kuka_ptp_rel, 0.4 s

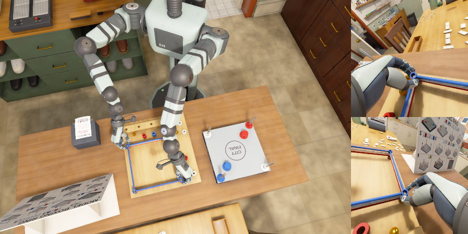R joints 102 20 59 87 30 20 -7, 623 -25 50, 8 47 -88, 99 -17 0, 7, tips 13 26 105, 13 54 105, 5 36 62, -8 34 56. L joints 111 -13 -13 66 23 -24 84, 673 286 50, 33 -6 -94, -17 -99 0, 18, tips 12 -24 104, 20 -54 105, 5 -55 105, -9 -34 55. Torso joints 756. Base. Camera 829 333 1137, -37 -16 -92, -38 92 -1

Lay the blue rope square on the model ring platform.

R: GRIP(0.0)
R: SET_thumb({thumb_x 0.2, thumb_y 9.0, thumb_z -1.4})
R: SET_index({index_x 1.1, index_y -7.8, index_z -2.0})
R: SET_middle({middle_x 0.1, middle_y 0.1, middle_z -5.0})
R: SET_ring({ring_x 0.0, ring_y 0.0, ring_z -3.5})
L: GRIP(0.0)
L: SET_thumb({thumb_x 0.0, thumb_y -2.8, thumb_z -0.5})
L: SET_index({index_x -0.8, index_y 2.2, index_z 0.0})
L: SET_middle({middle_x 0.0, middle_y 2.8, middle_z 0.0})
L: SET_ring({ring_x 0.0, ring_y 0.3, ring_z -1.6})
